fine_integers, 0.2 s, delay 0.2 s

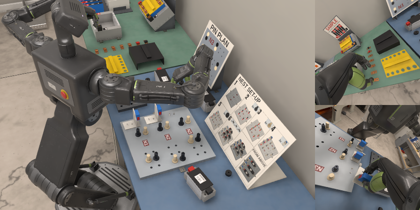R 405 -297 128, 1 1 -100, -73 68 0, 17, tips 15 30 124, 24 61 126, 7 62 125, -10 42 56, -22 42 51. L 444 374 220, 0 -1 -100, -94 35 0, 34, tips 15 -23 124, 24 -72 125, 6 -71 125, -10 -40 66, -21 -39 59. Base. Camera -601 -982 1174, 56 46 -69, 63 -77 0
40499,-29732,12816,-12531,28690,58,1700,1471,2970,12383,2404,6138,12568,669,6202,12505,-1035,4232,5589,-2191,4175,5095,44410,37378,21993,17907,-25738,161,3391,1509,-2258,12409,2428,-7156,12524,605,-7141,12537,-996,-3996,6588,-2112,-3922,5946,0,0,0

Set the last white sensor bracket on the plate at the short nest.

37281,-31830,9430,-15044,27586,37,199,1651,4539,11884,2212,5334,12235,608,5389,12178,-1009,4216,5589,-2133,4134,5129,44414,37363,21999,17905,-25737,158,3413,1511,-2266,12410,2430,-7144,12528,601,-7184,12538,-1002,-3999,6541,-2081,-3877,5902,-1,-15,1
